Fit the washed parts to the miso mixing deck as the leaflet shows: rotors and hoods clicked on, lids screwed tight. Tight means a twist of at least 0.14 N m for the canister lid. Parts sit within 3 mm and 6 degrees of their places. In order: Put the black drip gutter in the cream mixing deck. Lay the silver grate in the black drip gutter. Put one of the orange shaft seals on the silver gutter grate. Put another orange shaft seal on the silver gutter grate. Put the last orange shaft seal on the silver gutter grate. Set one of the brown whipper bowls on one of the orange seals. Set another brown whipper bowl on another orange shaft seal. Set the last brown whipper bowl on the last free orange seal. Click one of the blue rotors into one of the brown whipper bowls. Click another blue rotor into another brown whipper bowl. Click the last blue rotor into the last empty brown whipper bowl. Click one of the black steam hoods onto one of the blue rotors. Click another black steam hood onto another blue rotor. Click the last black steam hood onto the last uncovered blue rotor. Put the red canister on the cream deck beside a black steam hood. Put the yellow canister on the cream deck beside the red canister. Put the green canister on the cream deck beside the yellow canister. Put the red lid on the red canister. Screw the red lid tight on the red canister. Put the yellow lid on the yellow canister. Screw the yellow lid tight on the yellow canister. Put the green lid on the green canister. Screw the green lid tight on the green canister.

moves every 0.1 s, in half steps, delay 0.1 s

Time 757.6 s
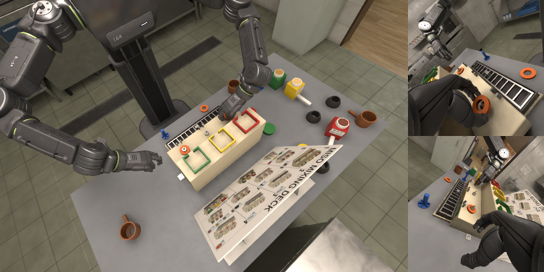C562 R435653311500600500594500533055t513506605i520573605m505573605r492534555l482533550e349592334 L506660364498600503588501548033t513485605i520440606m505440605r492464547l482465543e517598442

hold
hold
L496500502500500504500
L496504502501500506500
L496508502
L497512504
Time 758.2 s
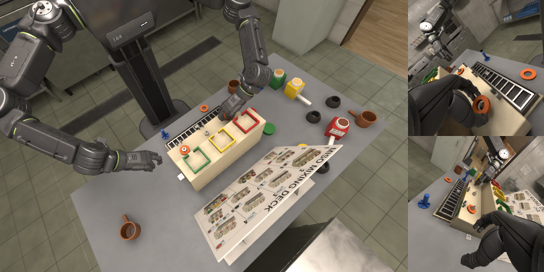C562 R435653311500600500594500533055t513506605i520573605m505573605r492534555l482533550e349591334 L506660364496600503588502548033t513485605i520440606m505440605r492464547l482465543e517598442

L499512503
L499514503
L499514503
L499514503
L499512503
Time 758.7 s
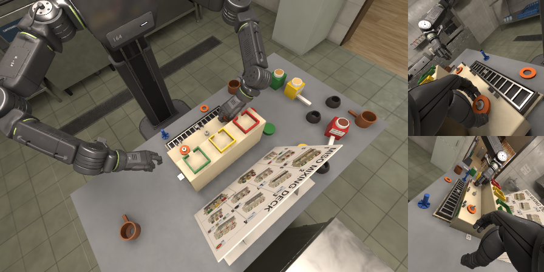C562 R435653311500600500594500533055t513506605i520573605m505573605r492534555l482533550e349591334 L506663364495600504587503548033t513485605i520440606m505440605r492464547l482465543e516600441

L499512503
hold
L499498503
hold
hold
